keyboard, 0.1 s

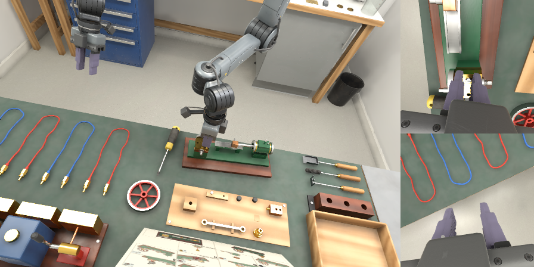R -315 567 674, -16 91 -39, -92 0 39, 40. L 112 670 483, 0 100 0, -24 0 -97, 15. Base. Camera 768, 10 79 60, 99 -13 0

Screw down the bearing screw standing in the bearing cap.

L> q12
